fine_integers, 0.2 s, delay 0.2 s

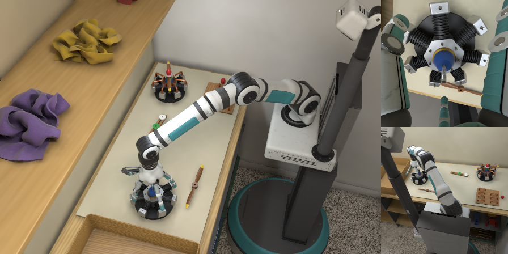R 580 467 135, 0 1 -100, -54 -84 -1, 158, tips 0 -89 147, 109 -35 133, 52 72 147, -53 72 147, -113 -37 129. Base. Camera 178 1287 1487, 19 -65 -74, -96 -28 0
57982,46737,13489,-30066,8833,-20,15810,0,-8923,14667,10867,-3521,13304,5208,7186,14659,-5256,7218,14696,-11291,-3659,12915,0,0,0

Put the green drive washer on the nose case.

58322,45795,18040,-30553,6890,-71,13372,0,-7277,14685,11326,-3619,12935,4313,5981,14688,-4366,6078,14729,-11293,-3660,12936,3,11,-1
